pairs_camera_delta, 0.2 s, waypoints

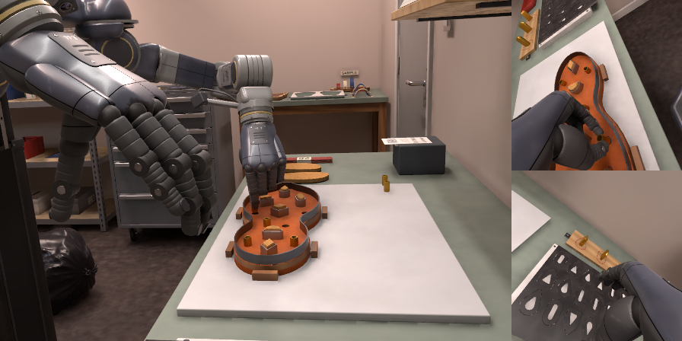R -98 29 384, 5 97 25, 98 0 -20, 96, tips 15 -12 123, 21 106 124, 4 106 125, -13 107 122, -28 104 102. L -2 53 906, 3 91 42, -13 -42 90, 1, tips 15 -36 124, 16 -58 125, 7 -45 63, -10 -42 56, -22 -42 51. Base. Camera 331, -6 -97 -24

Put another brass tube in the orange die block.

R: position x=+0 y=+0 z=+0 | L: position x=+0 y=+1 z=+0 rotation rx=-0.9 ry=+0.2 rz=-0.4 grip=-1 thumb thumb_x=+1 thumb_y=-9 thumb_z=-3 index index_x=+1 index_y=+9 index_z=-3 middle middle_x=+0 middle_y=+0 middle_z=+0 ring ring_x=+0 ring_y=+1 ring_z=+0 little little_x=+1 little_y=+1 little_z=+0 | base forward=+0 left=+0 turn_left=+0.0
